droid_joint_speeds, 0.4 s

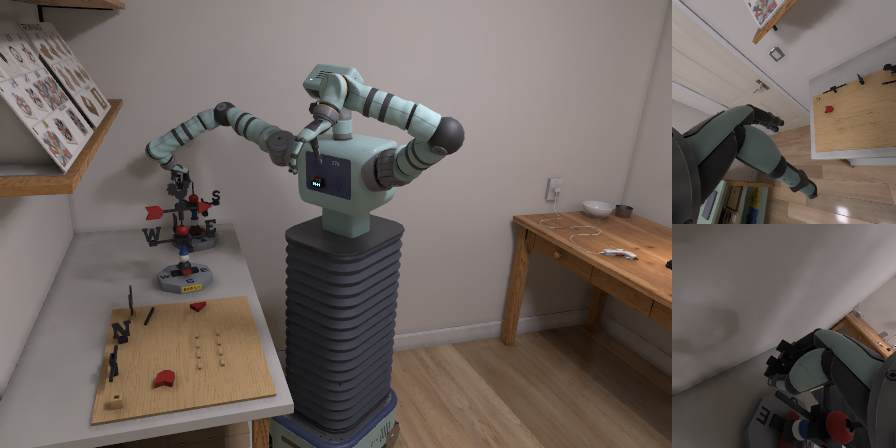R joints 59 112 -96 77 138 -113 -154, 154 -713 204, -4 -20 -98, -98 21 0, 11, tips 12 28 105, 18 50 106, 4 52 105. L joints 117 81 -69 116 130 -109 98, 422 199 501, 0 0 -100, -100 0 0, 81, tips 13 10 103, 18 -89 104, 3 -90 105. Torso joints 297. Base. Camera 1362 1025 807, -74 -57 -34, -62 78 4

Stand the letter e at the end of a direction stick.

[-0.06, -0.09, -0.04, -0.05, -0.01, 0.10, 0.04, 1.00, 0.000, 0.000, 0.000, 0.000, 0.000, 0.000, 0.000, 0.000, 0.000, 0.00, -0.01, 0.00, 0.00, 0.00, 0.00, 0.00, 0.00, 0.000, 0.000, 0.000, 0.000, 0.000, 0.000, 0.000, 0.000, 0.000, 0.000, 0.000, 0.000, 0.000]
